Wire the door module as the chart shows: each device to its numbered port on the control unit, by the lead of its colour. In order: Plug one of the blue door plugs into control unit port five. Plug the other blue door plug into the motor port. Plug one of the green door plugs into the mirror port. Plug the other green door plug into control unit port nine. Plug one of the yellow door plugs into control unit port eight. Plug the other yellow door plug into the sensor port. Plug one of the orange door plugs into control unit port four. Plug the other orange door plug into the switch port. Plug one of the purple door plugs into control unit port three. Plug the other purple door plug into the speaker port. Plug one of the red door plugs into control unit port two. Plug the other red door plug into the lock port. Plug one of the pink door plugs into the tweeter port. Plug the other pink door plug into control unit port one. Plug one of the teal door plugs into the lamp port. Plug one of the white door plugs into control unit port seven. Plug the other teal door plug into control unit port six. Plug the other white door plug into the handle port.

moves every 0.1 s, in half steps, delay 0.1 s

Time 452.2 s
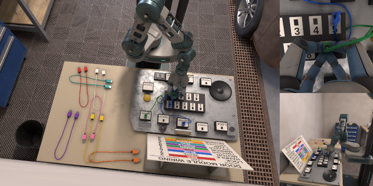C568 R551754352492593465440524577006t500483655i520500657m500508652r491500652e512644401

R499500502503500499500t500492502i505500500m500516505r484500505
R499496502508498498500t500492502i505500500m500515505r485500505
R499490502513494495500t500494501i504500500m500515505r485500505
R498486503516492494500t500498500i503500500m500513504r487500505
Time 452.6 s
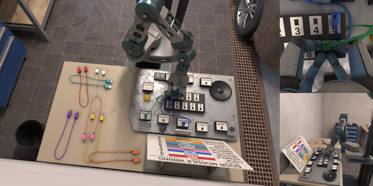C568 R551753352492594467440522577021t500476657i524500657m500516654r484500654e511644401

R496484502516492494500t500501500m500510503r490500504
Rm500502501r498500501
R498496499t500505500i496500501m500493500r507500500
R501498498t500502499i497500499m500494498r507500498
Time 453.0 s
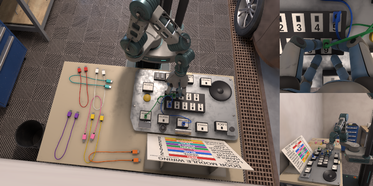C568 R550750353497597476437517576034t500475658i526500657m500528658r472500658e506643402

Rt500510495i485500493m500483492r518500492
R499500497t500505500i495500500m500494499r506500499
R501500496t500497502i503500502m500499502
R499500497m500502503r498500503
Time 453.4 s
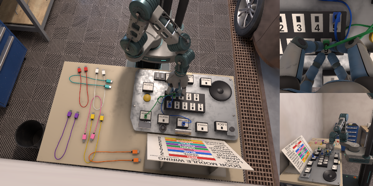C568 R551750353497597476437517576017t500480656i520500656m500516654r485500654e506643402

Rt500500499i499500500
Rt500512495i484500493m500487493r513500493
Rt500521490i471500484m500475484r525500484
Rt500524486i466500477m500470478r530500478
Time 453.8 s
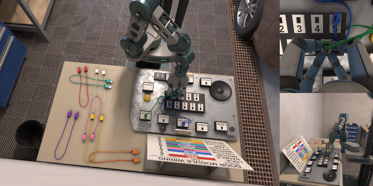C568 R550750352497597476437517576017t500479657i520500657m500515656r486500656e506643401

Rm500476483r524500483
Rt500522488m500477484r522500484
hold
Ri468500478
R500502500
R500506500
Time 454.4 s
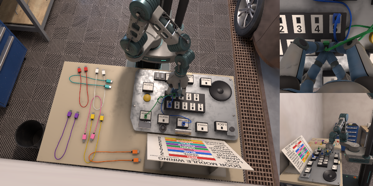C568 R550750352497597476437517576009t500482656i518500656m500509652r492500652e506643401

R500510500
R500512500
R500516500
R499516502
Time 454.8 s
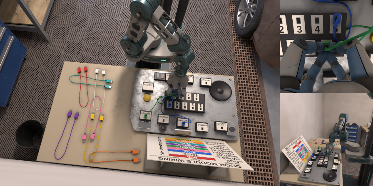C568 R551750352497597475437518576009t500482656i518500656m500509652r492500652e507643401

R497518501
R498514499
R500512500
hold
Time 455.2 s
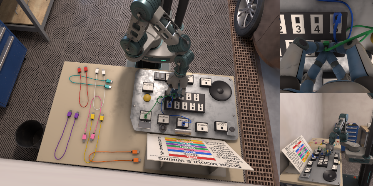C568 R551752352497597475437518576008t500482656i518500656m500509652r492500652e507643401

hold
R498506499
R498502499
R498498499
